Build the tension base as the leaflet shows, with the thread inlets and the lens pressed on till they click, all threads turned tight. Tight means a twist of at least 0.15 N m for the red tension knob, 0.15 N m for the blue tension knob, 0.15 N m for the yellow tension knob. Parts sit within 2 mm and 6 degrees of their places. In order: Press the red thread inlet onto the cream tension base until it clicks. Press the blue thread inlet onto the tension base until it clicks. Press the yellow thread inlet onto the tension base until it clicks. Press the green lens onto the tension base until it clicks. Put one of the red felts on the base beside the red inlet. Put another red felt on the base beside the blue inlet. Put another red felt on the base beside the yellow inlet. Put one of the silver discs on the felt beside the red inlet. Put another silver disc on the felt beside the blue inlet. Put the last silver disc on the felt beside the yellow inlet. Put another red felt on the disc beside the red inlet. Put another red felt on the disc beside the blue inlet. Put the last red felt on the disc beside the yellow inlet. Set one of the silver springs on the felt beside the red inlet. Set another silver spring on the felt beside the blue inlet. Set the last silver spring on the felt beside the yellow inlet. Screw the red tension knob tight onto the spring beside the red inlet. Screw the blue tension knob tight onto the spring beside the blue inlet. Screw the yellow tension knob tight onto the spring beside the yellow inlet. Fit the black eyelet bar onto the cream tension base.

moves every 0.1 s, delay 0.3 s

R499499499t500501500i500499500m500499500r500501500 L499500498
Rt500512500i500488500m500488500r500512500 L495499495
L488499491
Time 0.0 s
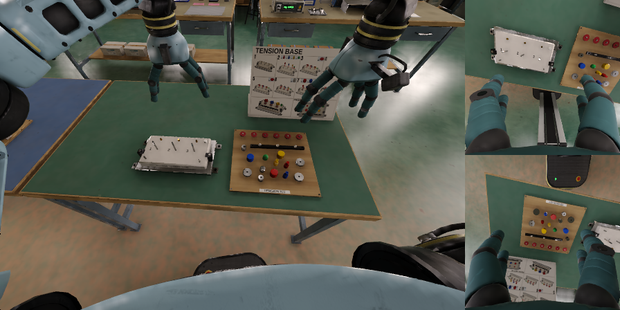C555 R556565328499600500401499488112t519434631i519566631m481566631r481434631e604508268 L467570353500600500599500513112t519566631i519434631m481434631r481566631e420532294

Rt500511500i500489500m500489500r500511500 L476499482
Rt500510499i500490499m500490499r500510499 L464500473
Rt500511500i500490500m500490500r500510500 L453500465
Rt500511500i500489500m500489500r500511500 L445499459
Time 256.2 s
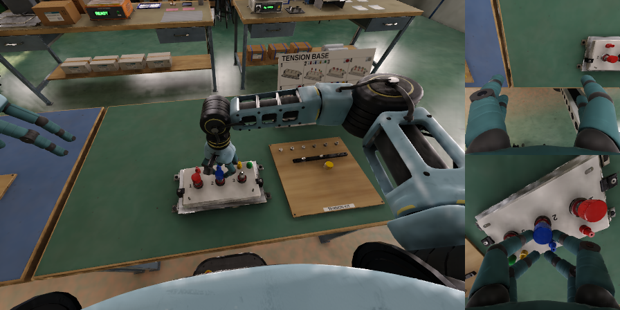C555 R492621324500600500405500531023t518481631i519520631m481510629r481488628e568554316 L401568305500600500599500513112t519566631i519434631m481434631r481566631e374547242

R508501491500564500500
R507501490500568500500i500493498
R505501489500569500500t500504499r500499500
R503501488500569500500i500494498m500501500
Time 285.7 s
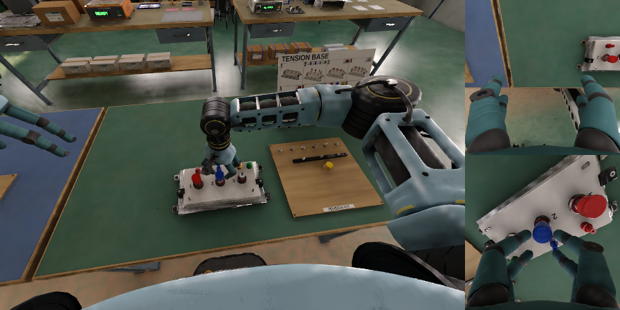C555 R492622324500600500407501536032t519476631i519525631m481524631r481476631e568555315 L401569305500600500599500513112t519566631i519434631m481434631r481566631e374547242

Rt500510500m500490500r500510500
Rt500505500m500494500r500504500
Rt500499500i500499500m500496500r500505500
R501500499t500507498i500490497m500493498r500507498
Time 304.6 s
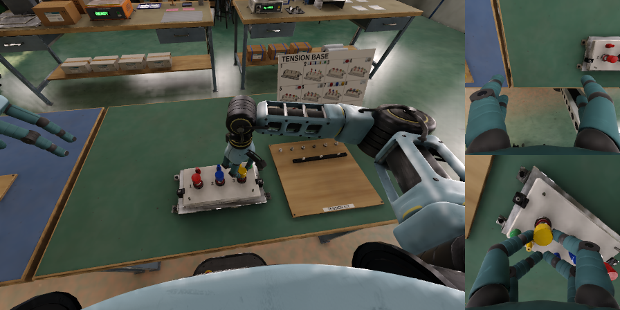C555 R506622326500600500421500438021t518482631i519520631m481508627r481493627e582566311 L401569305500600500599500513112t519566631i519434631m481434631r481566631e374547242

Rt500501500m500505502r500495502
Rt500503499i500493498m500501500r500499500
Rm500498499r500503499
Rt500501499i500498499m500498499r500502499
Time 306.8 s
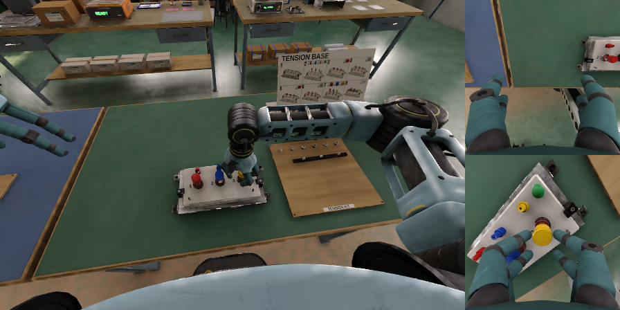C555 R507622318500600500588500452031t518476631i519524631m481524631r481477631e583562311 L401568305500600500599500513112t519566631i519434631m481434631r481566631e374547242

R511499503500431500500e508492497
R510499506500431500500
R508500507500431500500
R506500509500430500500
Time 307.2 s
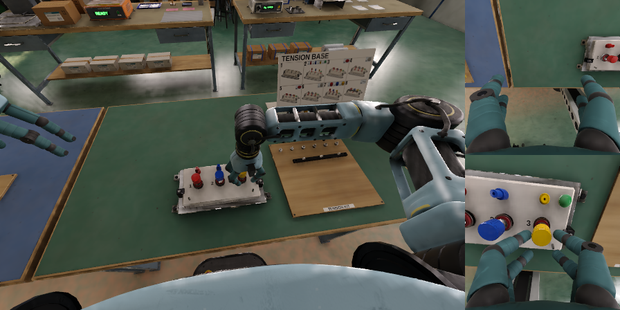C555 R511622317500600500594500534031t518476631i519524631m481524631r481476631e587561310 L401568305500600500599500513112t519566631i519434631m481434631r481566631e374547242

R504500510500430500500
R501499510500430500500
R499499510500430500500
R497500509500430500500
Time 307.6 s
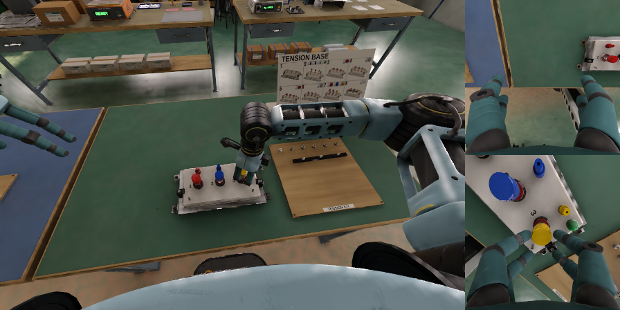C555 R513622320500600500537500593031t518476631i519524631m481524631r481476631e589559309 L401569305500600500599500513112t519566631i519434631m481434631r481566631e374547242

R496500508500432500500
R495500506500442500500e492494504
R495499504500455500500e494496503
R497499502500473500500e496498502
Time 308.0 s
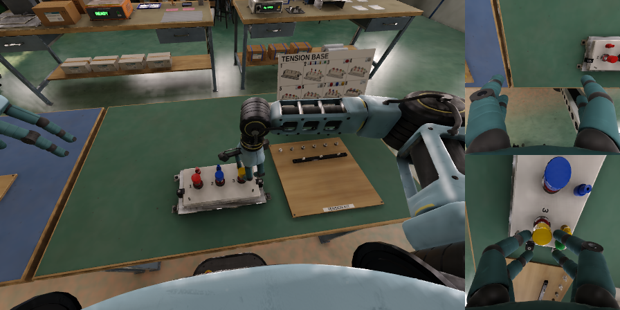C555 R513622324500600500454500589031t518476631i519524631m481524631r481476631e588558309 L401569305500600500599500513112t519566631i519434631m481434631r481566631e374547242

R499500500500487500500
R501500500
hold
hold
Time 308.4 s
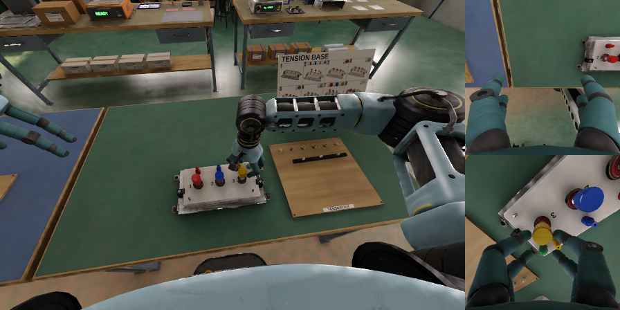C555 R511622326500600500412500548031t518476631i519524631m481524631r481476631e586557310 L401569305500600500599500513112t519566631i519434631m481434631r481566631e374547241

Rt500504500i500495500m500496500r500504500
hold
Ri500495500m500496500r500504500
Rt500504501i500499500m500496500r500504500
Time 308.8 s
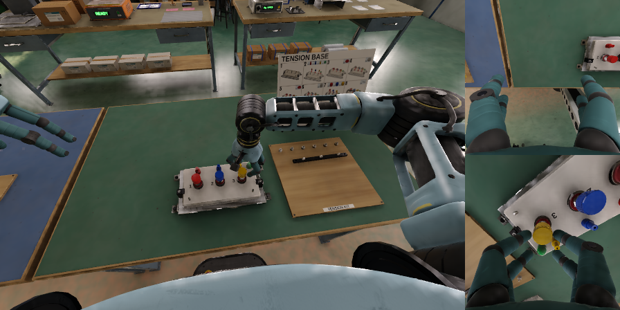C555 R511622326500600500410500544031t518476631i519524631m481524631r481477631e586557310 L401569305500600500599500513112t519566631i519434631m481434631r481566631e374547242

Rt500504499i500491497m500493498r500507498
Rt500512496i500479492m500482493r500518493
R501500499500502500500t500518491i500469484m500473486r500527486
R502499498500511500500t500516493i500472487m500480490r500520490
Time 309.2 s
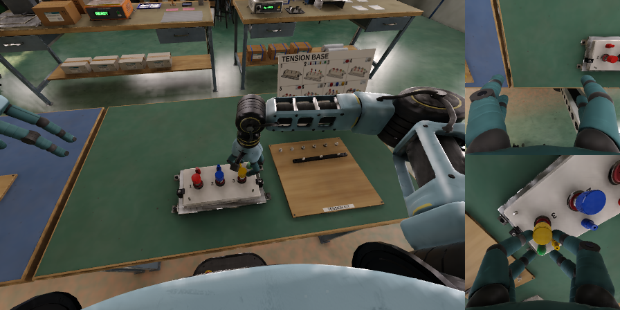C555 R511622326500600500410500544024t518481631i519521631m481519631r481481631e586557310 L401569305500600500599500513112t519566631i519434631m481434631r481566631e374547242

R504499496500524500500t500516494m500488495r500512495
R506499494500541500500t500515494i500475489m500490496r500510496
R507499492500555500500t500514495i500476490m500491496r500509496
R506499490500564500500i500477491m500493496r500507496
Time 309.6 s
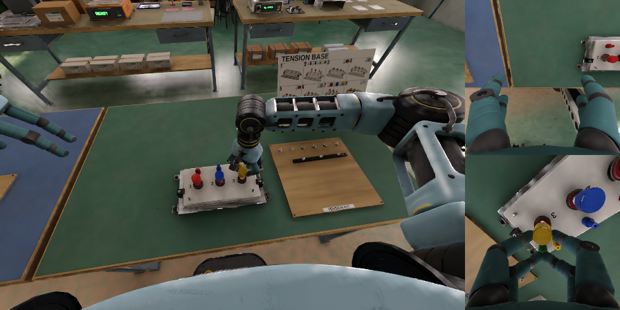C555 R512622326500600500414500551020t518482630i519518631m481506626r481495626e586557310 L401569305500600500599500513112t519566631i519434631m481434631r481566631e374547241

R505499489500567500500t500512496i500479492m500494497r500506497
R502499488500568500500t500511496i500481493m500495498r500505498e502500499
R500499489500568500500t500511497i500482494m500496499r500504499
R498499489500568500500t500510497i500483494m500497499r500503499
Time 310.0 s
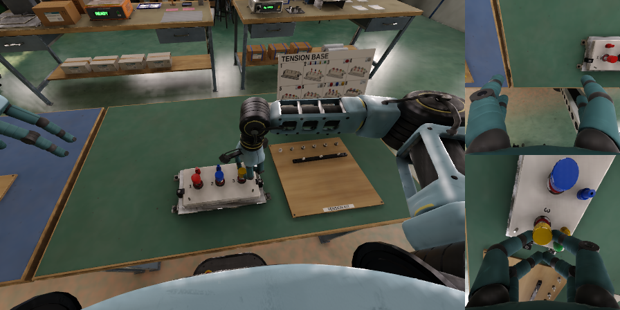C555 R513622323500600500464500593020t518482630i519518631m481506627r481494627e588558309 L401569305500600500599500513112t519566631i519434631m481434631r481566631e374547241

R496499490500568500500i500484494m500498499r500502499
R494500491500568500500t501509497i500486495m500499499r500501499
R492500493500568500500t501508498i500488496m500501500r500499500
R491500495500568500500
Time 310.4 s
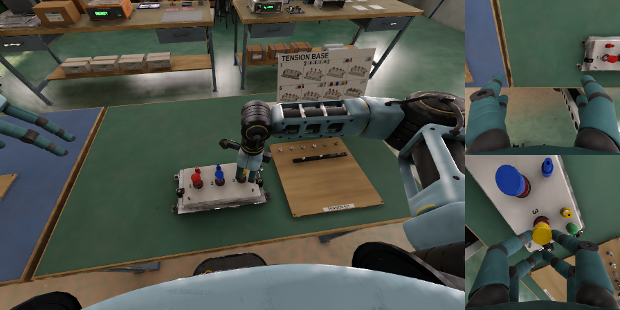C555 R513622320500600500544500590021t518481631i519518631m481507627r481494627e589558309 L401568305500600500599500513112t519566631i519434631m481434631r481566631e374547242

R490500497500568500500
R490500500500568500500i500489496
R490500502501568500500
R491500504501568500500e488501504
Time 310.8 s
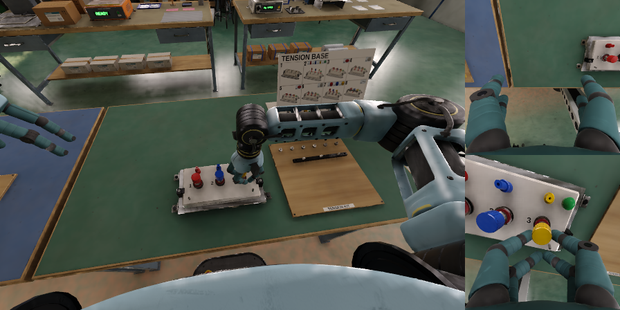C555 R510622317500600500596500528021t519481631i519518631m481508627r481492627e587560310 L401568305500600500599500513112t519566631i519434631m481434631r481566631e374547242

R492500506500568500500e491502503
R494500508500568500500m500501501r500499501
R496500510500568500500t500507498i500489497
R498500511500568500500
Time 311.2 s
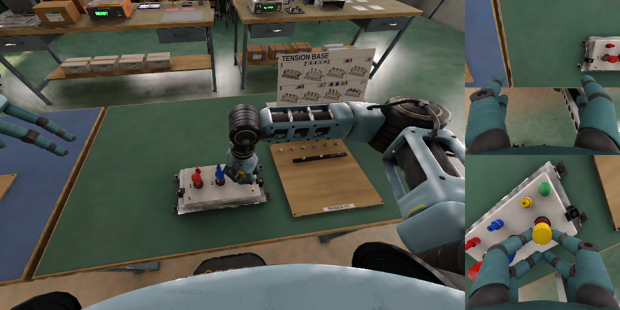C555 R507622318500600500586500448021t519481631i519519631m481508627r481492627e584562311 L401568305500600500599500513112t519566631i519434631m481434631r481566631e374547242

R500500511500568500500m500501500r500499500
R503500511500568500500t500506498i500490497m500501500r500499500
R505500511500569499500t500505499m500502501r500498501
R507500510500569499500i500491498m500503501r500497501
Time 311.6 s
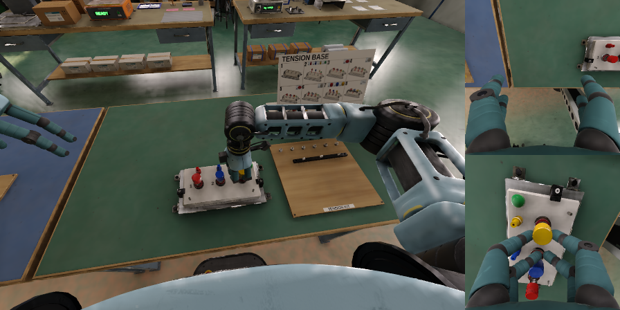C555 R505622321500600500520500402021t518482631i519519632m481509628r481491628e582564312 L401569305500600500599500513112t519566631i519434631m481434631r481566631e374547242

R508500508500566499500i500491497m500502501r500498501
R509500506501557500500e505502498
R508500504501545500500t501504498i499492497m500502500r500499500e505501498
R506500501500527500500t501503499i499492498r500498501e503499499
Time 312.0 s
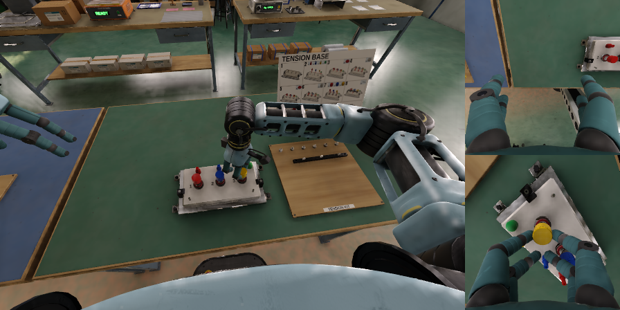C555 R505622324500600500441500419022t518482631i519520632m481511629r481489629e581566311 L401569305500600500599500513112t519566631i519434631m481434631r481566631e374547242

R504500500500513500500i499493498m500502501
R502500499t500505499i499489497m500499500r500501500
Rt500507498i499486496m500495499r500505498
Ri499486496m500495498
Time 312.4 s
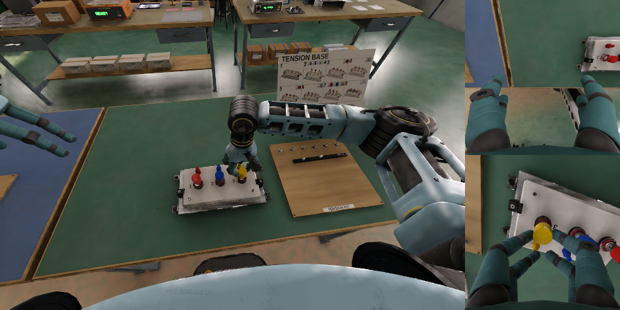C555 R507623326500600500409500458022t519482631i519520632m481512629r481488629e583567310 L401569305500600500599500513112t519566631i519434631m481434631r481566631e374547241

Rt500505498i499491497m500498499r500502499
R502500499500498500500t500502499i500497499m500502500r500498500
R501500499500497500500t500499500i500502500m500505501r500495501
R501500498500492500500t500497500i500503500m500506501r500494501
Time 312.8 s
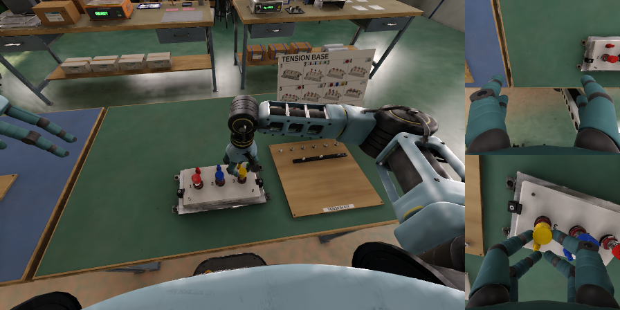C555 R507623326500600500409500460021t518482631i519519632m481509628r481491628e583567310 L401569305500600500599500513112t519566631i519434631m481434631r481566631e374547241

R499500498500486500500t500494500i500505500m500507501r500493501
R498499496500474500500t500494500i500505499m500509501r500490501
R496499495500461500500t500497500i500502499m500508501r500491501
R495499493500447500500m500507501r500493501
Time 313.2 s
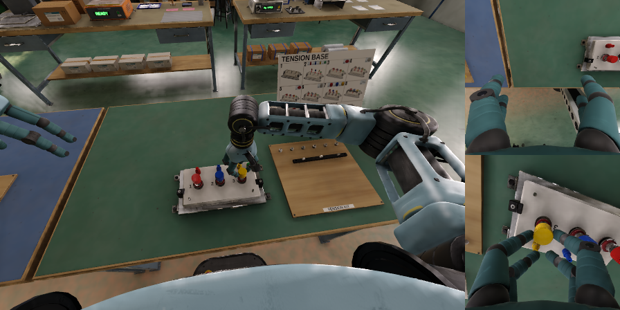C555 R507623326500600500411500454026t518480631i519522632m481514629r481487629e582567311 L401569305500600500599500513112t519566631i519434631m481434631r481566631e374547241

R495499491500438500500i500499500m500504501r500496501
R497499489500432500500i500499500
R499499488500430500500
R502500488500429500500
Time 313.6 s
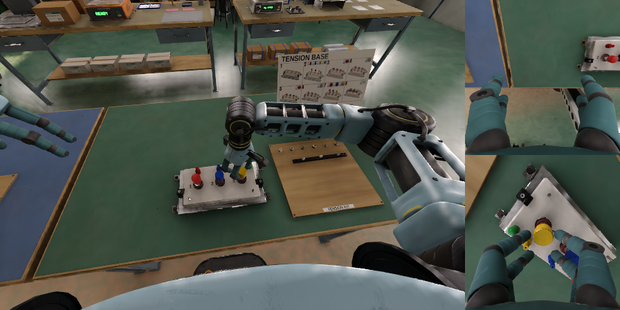C555 R505623324500600500444500417033t518476631i519525631m481522630r481478630e581566311 L401569305500600500599500513112t519566631i519434631m481434631r481566631e374547241

R504500489500429500500
R506499490500430500500
R508499490500430500500
R509499492500430500500e510492498
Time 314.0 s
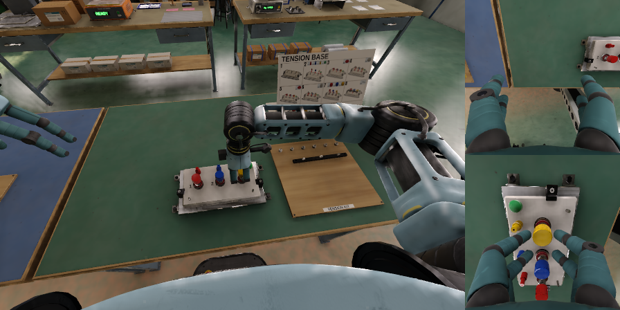C555 R505623320500600500526500403033t518476631i519525631m481523631r481477631e581565312 L401569305500600500599500513112t519566631i519434631m481434631r481566631e374547241

R511500494499429500500e509491498
R512500497499429500500
R512500499500429500500
R512499501500429501500
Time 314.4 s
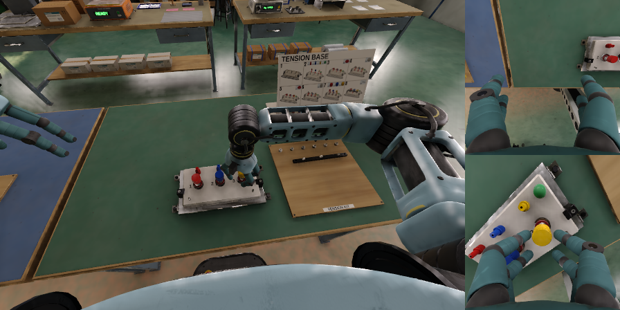C555 R507622318500600501590500457033t518476631i519524631m481523631r481477631e583563311 L401569305500600500599500513112t519566631i519434631m481434631r481566631e374547241

R511499503500429500500
R510500506500430500500
R508500508500430500500
R506500509500429500500
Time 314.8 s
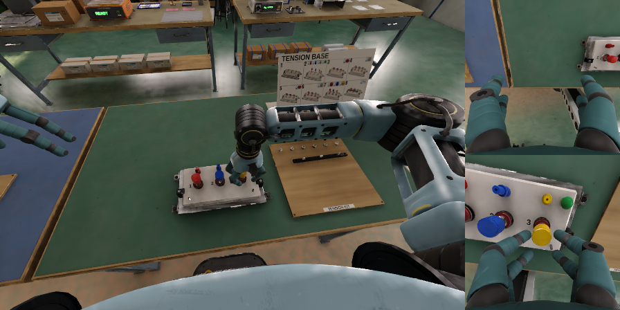C555 R511622318500600500591500541033t518476631i519524631m481523631r481477631e587560310 L401568305500600500599500513112t519566631i519434631m481434631r481566631e374547242

R504499510500429500500e501494500
R502499510500429500500e499494501
R500499510500429500500e497493502
R497500509500429500500
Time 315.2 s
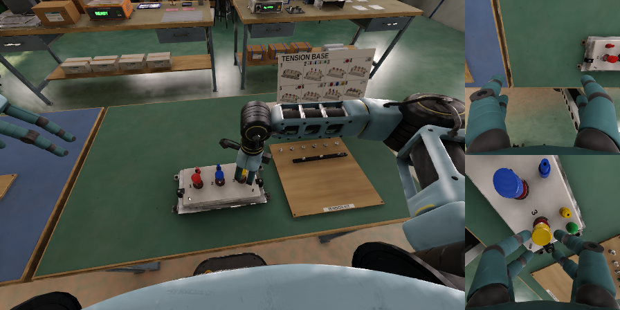C555 R513622320500600500528500596033t518476631i519524631m481523631r481477631e589559309 L401568305500600500599500513112t519566631i519434631m481434631r481566631e374547242

R495500509500431500500
R495500506500441500500
R496499504500454500500
R498499502500473501500
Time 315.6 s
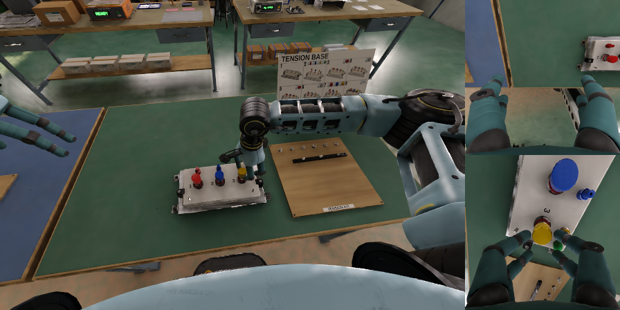C555 R513622324500600500445500584033t518476631i519524631m481523631r481477631e588557309 L401569305500600500599500513112t519566631i519434631m481434631r481566631e374547242

hold
R500500499500496500500
hold
hold
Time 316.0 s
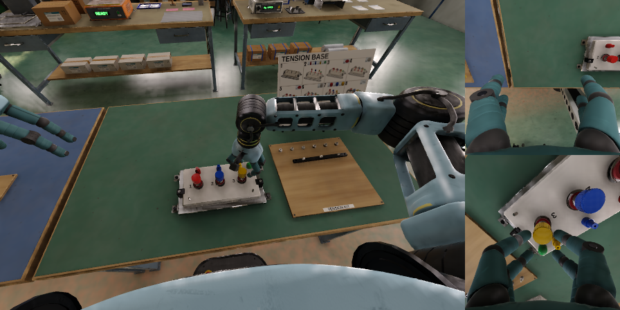C555 R511622326500600500411500546033t518476631i519524631m481523631r481477631e586557310 L401569305500600500599500513112t519566631i519434631m481434631r481566631e374547241

Rt500504500i500495500m500496500r500504500
hold
Rt500504500i500495500m500496500r500504500
Rt500504500i500495500m500496500r500504500
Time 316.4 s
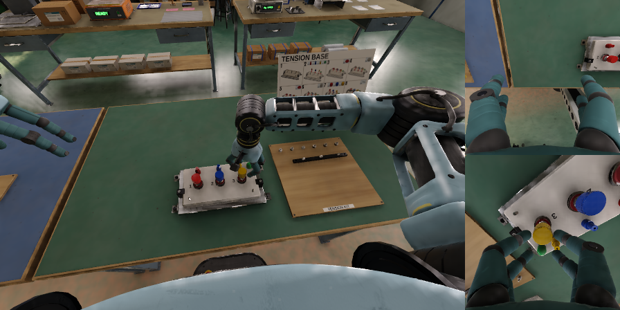C555 R511622326500600500410501544032t518476631i519524631m481523631r481477631e586557310 L401569305500600500599500513112t519566631i519434631m481434631r481566631e374547241

Rt500504499i500491498m500493498r500507498
Rt500512496i500480492m500482493r500518493
R502500499500502500500t500519491i500470484m500473486r500527486
R503499498500511500500t500518492i500471486m500479489r500521489
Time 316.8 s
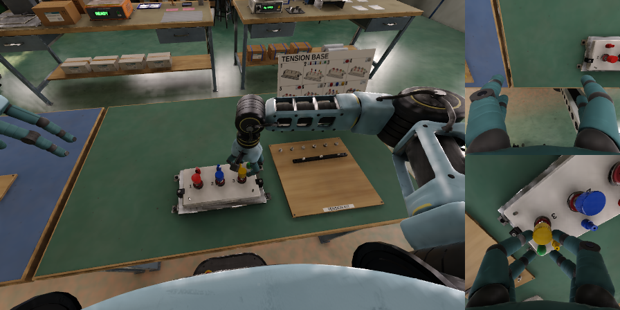C555 R511622326500600500410501544024t518480631i519520631m481519631r481481631e586557310 L401569305500600500599500513112t519566631i519434631m481434631r481566631e374547241

R505499497500524500500t500518493m500487494r500513494
R506499495501541500500t500516494i500474488m500489495r500511495
R507499493501555500500t500515495i500475489m500490496r500510496
R507499491500564500500t500514495i500477490m500492496r500509496
